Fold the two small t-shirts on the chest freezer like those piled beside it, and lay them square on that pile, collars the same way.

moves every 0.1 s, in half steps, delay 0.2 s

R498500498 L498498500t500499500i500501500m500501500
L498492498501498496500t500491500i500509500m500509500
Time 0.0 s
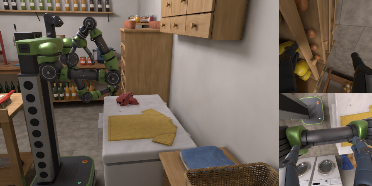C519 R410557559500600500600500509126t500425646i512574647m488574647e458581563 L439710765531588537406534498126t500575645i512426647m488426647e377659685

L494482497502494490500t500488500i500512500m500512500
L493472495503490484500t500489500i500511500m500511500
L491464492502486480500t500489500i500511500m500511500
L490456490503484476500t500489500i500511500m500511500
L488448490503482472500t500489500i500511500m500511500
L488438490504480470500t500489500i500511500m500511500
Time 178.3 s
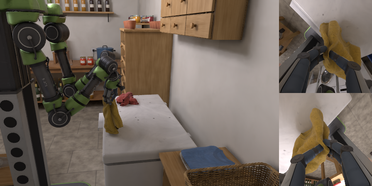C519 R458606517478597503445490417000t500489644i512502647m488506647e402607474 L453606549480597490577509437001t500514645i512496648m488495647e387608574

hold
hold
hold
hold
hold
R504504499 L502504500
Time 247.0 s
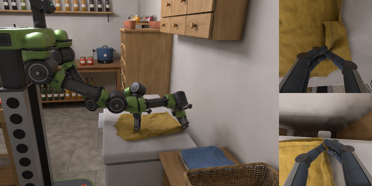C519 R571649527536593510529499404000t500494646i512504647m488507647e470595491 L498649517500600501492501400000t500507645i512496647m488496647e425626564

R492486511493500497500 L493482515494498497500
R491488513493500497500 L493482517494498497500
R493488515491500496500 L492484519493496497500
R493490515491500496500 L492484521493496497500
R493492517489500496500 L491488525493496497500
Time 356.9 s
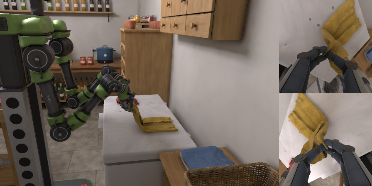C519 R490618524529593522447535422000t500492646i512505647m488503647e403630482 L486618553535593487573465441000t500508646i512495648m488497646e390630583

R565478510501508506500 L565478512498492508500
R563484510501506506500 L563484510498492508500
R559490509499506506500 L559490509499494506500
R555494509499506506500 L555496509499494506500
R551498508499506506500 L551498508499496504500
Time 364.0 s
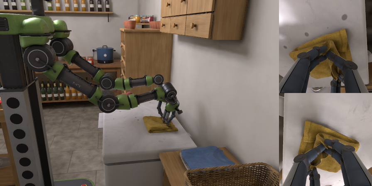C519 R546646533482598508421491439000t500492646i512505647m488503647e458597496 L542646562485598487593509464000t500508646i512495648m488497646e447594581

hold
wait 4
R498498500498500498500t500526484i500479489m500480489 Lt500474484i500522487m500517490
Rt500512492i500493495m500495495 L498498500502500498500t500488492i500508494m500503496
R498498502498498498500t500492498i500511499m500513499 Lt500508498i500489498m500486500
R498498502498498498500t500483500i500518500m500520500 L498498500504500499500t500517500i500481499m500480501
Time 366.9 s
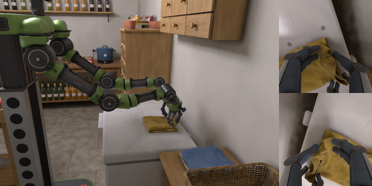C519 R557647535504600502422505438032t500475645i512524646m488524646e458596498 L554647563505600498593495463032t500525645i512476646m488476646e448592579

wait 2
R500496500500500498500 L500496500500500498500
R504494501503500494500 L504494501501500494500
R506492501503498493500 L506492501500502492500
R508492502504498491500 L508492502500502490500
R510492502504498491500 L510494502500502490500
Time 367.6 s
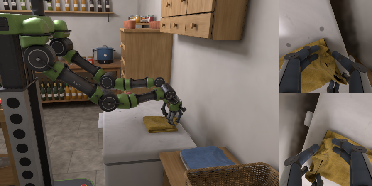C519 R558647535506600503422507438032t500475645i512524646m488524646e458596498 L554647563507600499593493463032t500525645i512476646m488476646e448592579

R512494502504498489500 L512494502498502487500
R514496503504498489500 L514494503498502487500
R516496501504498489500 L516494503499502485500
R518496501503498486500 L518496503500502488500
R520498502502498488500 L520498504500502488500
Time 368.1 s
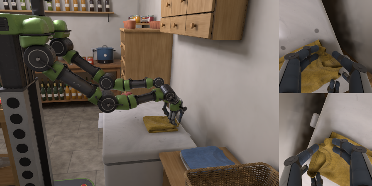C519 R561646536513599506424514437032t500475645i512524646m488524646e457598497 L557646563514599498591486462032t500525645i512476646m488476646e446594579

R522502504502498488500 L522502504502502488500
R524504505502498488500 L524504505502502488500
R524506505502498490500 L522506504502502490500
R520508504502498492500 L522506504502502492500
R518510503 L518510503501502494500
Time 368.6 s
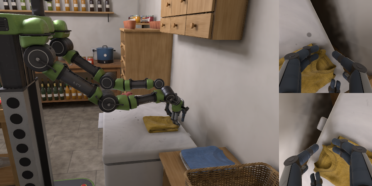C519 R567647537522597508426522436032t500475645i512524646m488524646e458596497 L563647564523597499589478460032t500525645i512476646m488476646e448592580

R516512503501500494500 L516514503501500494500
R512514502 L510514502
R508516502 L506516501
R504514501 L502514500
R500514500 L500514502
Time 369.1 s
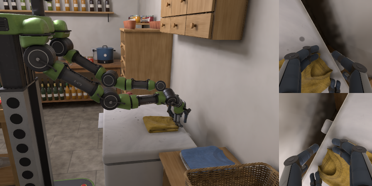C519 R570649537525597509427524436032t500475645i512524646m488524646e460594497 L567650565526597499588476460032t500525645i512476646m488476646e450589580

R498512500 L496512501
R496512499 L496510501
hold
hold
R496494501500498498500 L494494501500502498500
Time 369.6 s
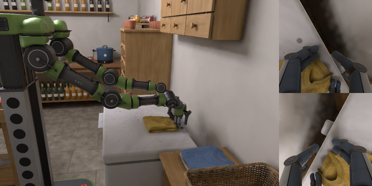C519 R571652537525596509427525436032t500475645i512524646m488524646e461592498 L567653565526596499588476460032t500525645i512476646m488476646e452586580

R494486499 L494486501
R494480497501496496500 L491480502499504496500
R493474495501496496500 L491474502499504496500
R491470494499492496500 L489470506501508496500
R491464492499490496500 L488464508501510496500
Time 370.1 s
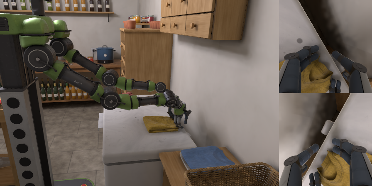C519 R571651537526596509429526435032t500475645i512524646m488524646e460594497 L567651565528596499587474458032t500525645i512476646m488476646e450589580

R488464488498484498500 L484464511502516498500
R485462481496478499500 L479460514504522501500
R481460474496474501500 L472460519506526503500
R475458469494472501500 L467458522506528503500
R472458464496472501500 L462460527504528503500
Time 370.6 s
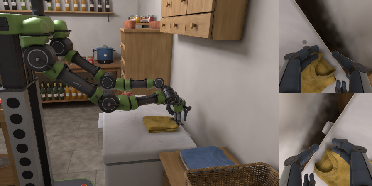C519 R569644535527596511436526428032t500475645i512524646m488524646e458596495 L565644567529596497582474450032t500525645i512476646m488476646e447593582

R469460461495472503500 L458462529504528503500
R467462459495476503500 L458464531504526503500
R467466461495478503500 L458466531503522505500
R469470461496480501500 L460470527503518505500
R473476468496482501500 L465474524504516503500
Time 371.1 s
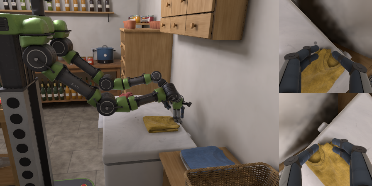C519 R563636526523596512452522415032t500475645i512524646m488524646e457600489 L556636573526596495571477433032t500525645i512476646m488476646e443598587

R482482478 L474484517
L486490510
hold
hold
hold
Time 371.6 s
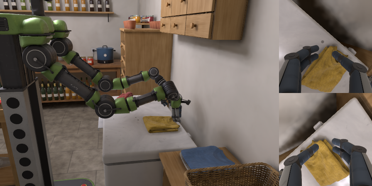C519 R560633522522597512458520411032t500475645i512524646m488524646e456601487 L552633576525597495566479428032t500525645i512476646m488476646e441600589

hold
R494500501500496500500t500492500i500508500m500508500 L494500497500506500500t500508500i500492500m500492500
R489504502500490500500 L491504494500510502500
R485508503500484502500 L487508493500516502500
R483510505500480502500 L483510493500518502500
R480512506500478502500 L481512490500522502500
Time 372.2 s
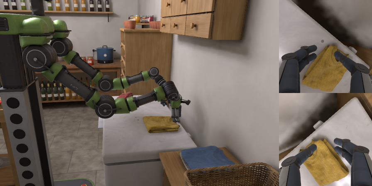C519 R559634522521597513462520410046t500468645i512531647m488531646e456601487 L551634576524597494563480425046t500532645i512469647m488469646e442600589

R478514506500476502500 L480514488500524502500
R477514506499474504500 L480514488502528502500
R475516505499472504500 L478516488501528504500
R474514507499470504500 L478516488501530504500
R474516507499470504500 L478516486499530504500
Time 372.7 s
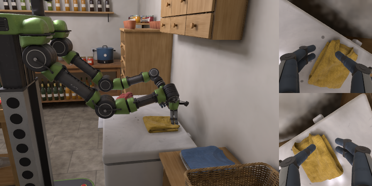C519 R555637524517597515478519404048t500467645i512532647m488532646e457600486 L548637573521597490549481415048t500533645i512468646m488468646e442600590

R474516509500470502500 L478516486500530502500
R474516507498470502500 L476516485499530504500
R474516507498472502500 L478516488499528504500
R476514508499474504500 L478516488499528504500
R478514508499476504500 L480514490500524502500
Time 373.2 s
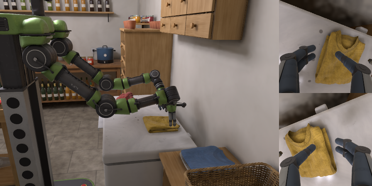C519 R550640525512598517499517402048t500467645i512532647m488532646e457599487 L543641570516598486530482406048t500533645i512468646m488468646e443599590

R480512506499476504500 L481512490500522502500
R481510504500480502500 L483510491500520502500
R483508503500482502500 L485508491500518502500
hold
R493502503
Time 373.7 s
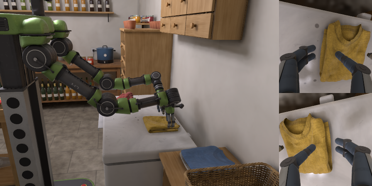C519 R546643526507598518514517402048t500467645i512532647m488532646e459598487 L540644568512598484515482403048t500533645i512468646m488468646e444597590

hold
hold
hold
R496502499 L496504499
R496508499 L496508499
R496514499 L496514499
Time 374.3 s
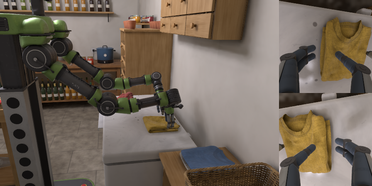C519 R546644527506598518516517403048t500467645i512532647m488532646e459597487 L540644568511598484513482402048t500533645i512468646m488468646e444597590

R496518499 L496518499
R496520499 L496520499
R494522499 L496522499
R494522499 L496524499
R494524499 L496524499
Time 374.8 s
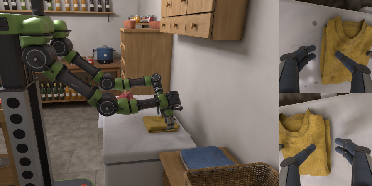C519 R545648526506598518516517403048t500467645i512532647m488532646e459598487 L539648568511598484513482402048t500533645i512468646m488468646e444597590

R496522499 L496522499
R496522499 L496522499
R496518499 L496518499
R496516499 L496514499
L496508499
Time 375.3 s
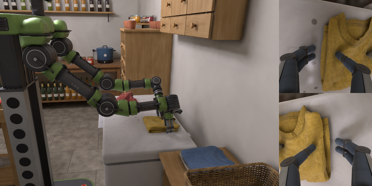C519 R545653526506598518516517403048t500467645i512532647m488532646e458598487 L539653567511598484513482402048t500533645i512468646m488468646e444598590

hold
hold
hold
R497500506506500501500t500504500i500496500m500496500 L497500493496502499500t500496500i500504500m500504500
R496500511510498500500t500505500i500495500 L498500489490502498500i500505500
R495500513514498501500m500495500 L498502487488502498500t500496500m500504500
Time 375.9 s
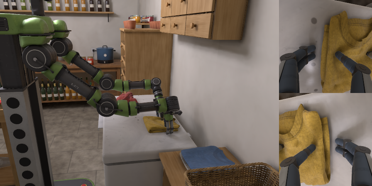C519 R545654526506598519516518403047t500467645i512531647m488532646e458598487 L539654567511598483513482403047t500532645i512468646m488468646e444598590

R496502511512498500500t500505500i500495500m500496500 L500502490488500498500t500496500i500505500m500504500
R496502509512500502500t500505500i500495500m500496500 L500502490488500498500t500496500i500505500m500504500
R496502509512500502500i500495500m500496501 L498502489486500497500t500496500i500505500m500504501
R496500509512500502500t500504500i500495500 L498500491486502497500t500496500i500505500m500503501
R495500507512500502500t500504500i500495500m500497501 L498500491488502498500t500496500i500505500m500503501
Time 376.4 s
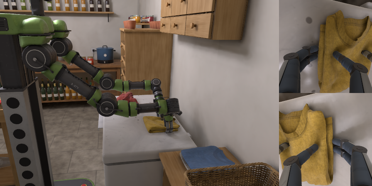C519 R545654529505596527517526405032t500475645i512524646m488525646e459598486 L539654565513596476512474404033t500526645i512476646m488475646e444597591

R495500507t500504500i500495500m500496500 L498500491t500496500i500505500m500504500
R495500507t500504500i500495500m500496500 L498500491t500496500i500505500m500504500
R495498507t500504500i500495500m500496500 L498500491t500496500i500505500m500504500
Rt500504500i500495500m500496500 L497498493t500496500i500505500m500504500
Rt500504500i500495500m500496500 Lt500496501i500505500m500504501
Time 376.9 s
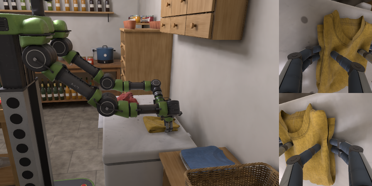C519 R544654530504595532516531406021t500481645i512517647m488520646e459598486 L540654563513595471511469405021t500520645i512483647m488480646e444597591

R498498502t500504500i500495500m500496500 Lt500496500i500505500
R498498502t500504500i500495500m500496500 Lt500496500i500505500m500504500
Rt500504500i500494500m500496500 Lt500495500i500505500m500506500
Rt500505500i500494500m500495500 Lt500495500i500506500
Rt500505500i500494499m500495500 Lt500495500i500506500m500506500
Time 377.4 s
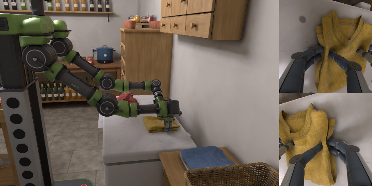C519 R544654531504595532516531406011t500485645i512511647m488515647e459597486 L540654563513595471511469406011t500515646i512488647m488485647e444597591

Rt500505500i500493499m500495500 Lt500494499i500507499m500506499
Rt500506499m500494499 Lt500498499i500508499m500507499
Rt500502499i500494499m500494499 Li500508499m500507499
Ri500493499m500494499 Li500508499
Rm500494500 Li500507498m500507499
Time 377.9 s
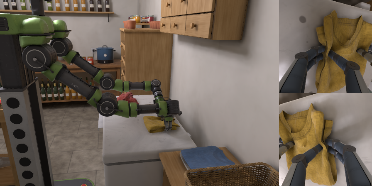C519 R544654531504595532516531406005t500487647i512507648m488511647e459597486 L540654563513595471511469406007t500515647i512493648m488490647e444597591

Rm500494500 Lm500507499
Rm500493500 Lt500496499i500505498m500508499
Ri500496499m500492499 Lm500506499
Rt500514494i500489495m500490495 Lt500485494i500513494m500511495
Rt500525488i500481490m500482490 Lt500474487i500521489m500518490
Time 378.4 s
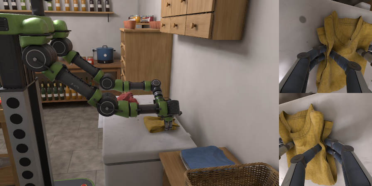C519 R544654531504595532516531406004t500484647i512505648m488506649e459597486 L540654563513595471511469406006t500517647i512495648m488493648e444597591

Rt500532481i500475485m500477485 Lt500467482i500526485m500524486
R496494499t500532482m500477487 L496494499t500468482
R496488499498500498500 L496488499502500500500
R496482499496500497500 L496482501504500501500
R498478502494500497500 L496478501504500499500
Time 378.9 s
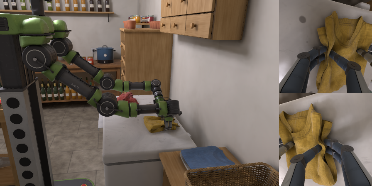C519 R544654531504595532516531406001t500486646i512504647m488505647e459597486 L540654563513595471511469406003t500516646i512496648m488494647e444597591

R498476502494500497500 L498476502506498499500
R498474500494500497500 L498476500
R496478499 L498476500504500499500
R496480499496500497500 L496480499504500499500
hold
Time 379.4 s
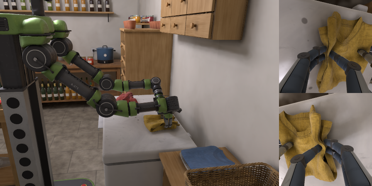C519 R544650531506596528517527405001t500486646i512503647m488505647e458599486 L540650563513596474512472405003t500515646i512496648m488494647e443598590

hold
R498496500 L498496502
hold
hold
hold
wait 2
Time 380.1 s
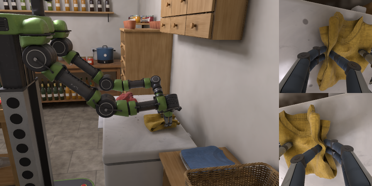C519 R544648531507596527517526405001t500486646i512503647m488505647e457599487 L540648563514596475512474404003t500515646i512496648m488494647e443599590

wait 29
R496488499 L496490499
R496480499 L496480499
R496470499498500500500 L496470499502500500500
R498464500 L498464500
R498458502 L498458500504500501500
R498454502496500499500 L498454502
R496452499 L498450502504500501500
